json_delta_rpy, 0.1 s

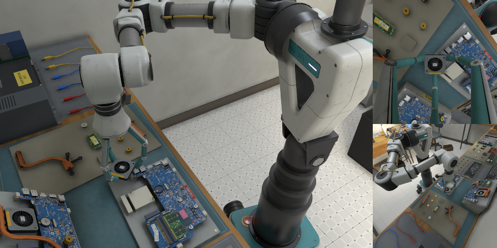R 513 -60 61, 0 0 -100, -46 89 0, 59, tips 0 -37 199, 32 20 199, -29 17 199. Base. Camera 492 487 694, -20 -71 -68, -96 28 0

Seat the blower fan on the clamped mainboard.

{"arm": {"position": {"x": -7.7, "y": 16.3, "z": 0.1}, "rotation": {"roll": -0.1, "pitch": 0.0, "yaw": -8.9}, "grip": 0.26, "index": {"index_x": 0.0, "index_y": -1.4, "index_z": -0.3}}}
